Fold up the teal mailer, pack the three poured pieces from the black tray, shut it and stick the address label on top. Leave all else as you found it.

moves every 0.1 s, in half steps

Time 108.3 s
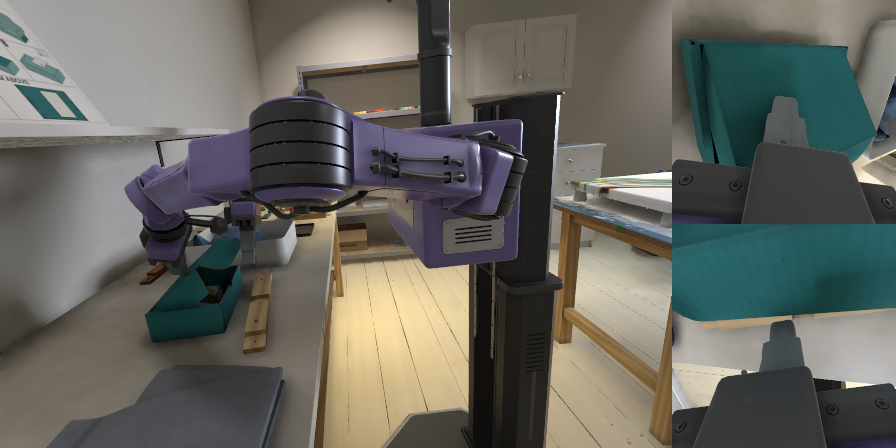C514 R447565426495598479489520597000e484482510 L415561415473580554506446584000e493504333

R463514477501500498500
R465520493
R465522497
R463522496
R461520498
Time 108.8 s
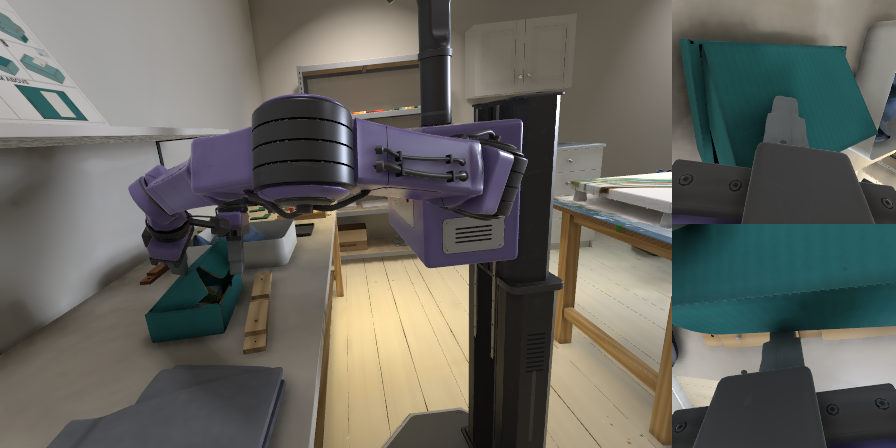C514 R440569424497598479489520597000e481486505 L415561415472580554506446584000e494504332

R461518498
R465516497 L504510501
R475516498e491520497 L508514501
R487516500 L510520501
R494514500 L514528502e499514496
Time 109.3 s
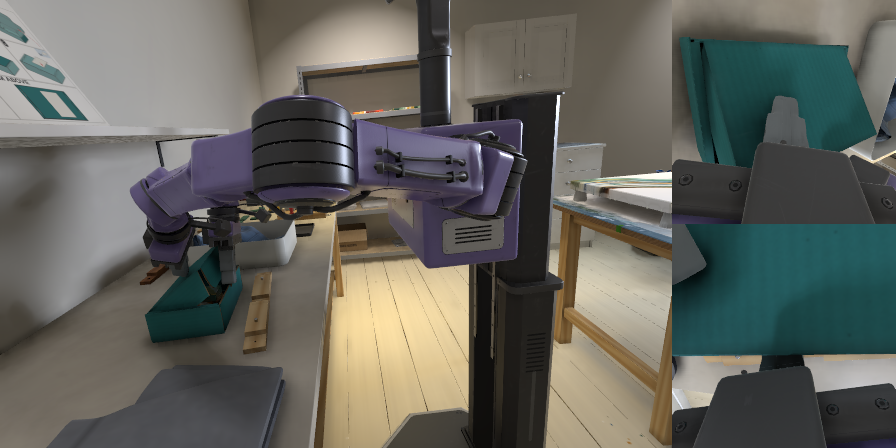C514 R436574423497598479489520597000e478491503 L415562415472579554506446584000e494504332

R497512501 L514534502
L516540501
R501502503 L515542501
R511496504 L510544501
R522492505 L506542500
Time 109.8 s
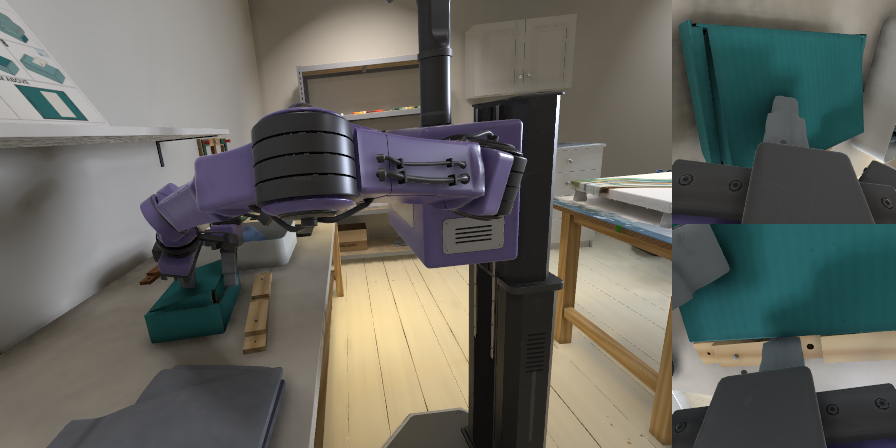C514 R437575424496598479489520597000e478491503 L418569415472580554506446584000e494507331

R536480506 L506538502
R545468511499500502500 L504534501
R537456535496500505500e530464554 L502528501
R521446564492498510500e539468585 L502524501
R504440590489498515500e550474611
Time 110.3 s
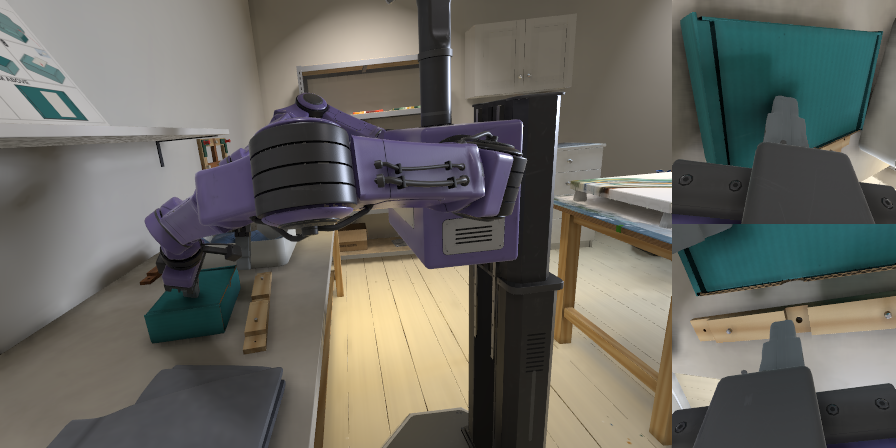C514 R444567430492597476487523597000e483484511 L418574415472579554506445583000e493509331

R498438602488498517500e559482621 L502512501
R495442610489498520500e568494626 L502496501
R495446612489498520500e574508626 L503476499498502499500
R494452614489498520500e579522623 L504450495494506504500
R494454614489498520500e582536616 L508426488492510510500
